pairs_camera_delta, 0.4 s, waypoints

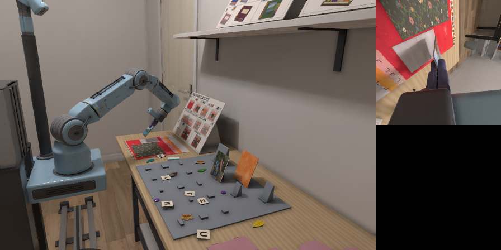R -217 10 1588, -62 78 -5, -68 -57 -46, 1. Base. Camera 541, 0 -96 -28

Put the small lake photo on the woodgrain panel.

position x=-1 y=+14 z=+6 rotation rx=+0.0 ry=+0.5 rz=+0.1 grip=-1
